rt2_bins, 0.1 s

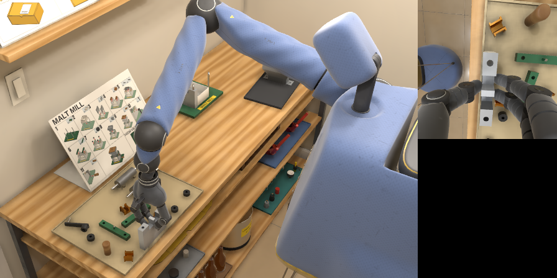R 571 196 83, 0 0 -100, 100 0 0, 18, tips 0 -20 176, 15 20 178, -15 20 178. Base. Camera -147 1031 1297, 41 -67 -63, -85 -53 1

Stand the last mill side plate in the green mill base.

0 128 128 128 128 128 128 255 128 134 124 128 123 126 128 123 126 128 128 128
